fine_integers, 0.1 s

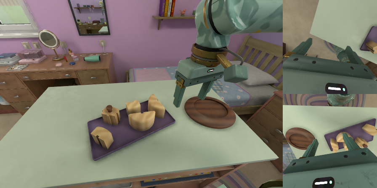R 328 -250 1146, 0 0 -100, -1 100 0, 81. L 490 417 1113, 0 0 -100, 0 -100 0, 110. Base. Camera 149 -29 1372, 72 -26 -65, -34 -94 0
32826,-25013,114639,91,-31406,8,8101,48966,41718,111331,-31413,1,6,11000,0,0,0

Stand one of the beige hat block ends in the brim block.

34240,-23908,112899,1324,-31373,9,8100,49028,41721,111303,-31414,2,9,11000,12,-12,4
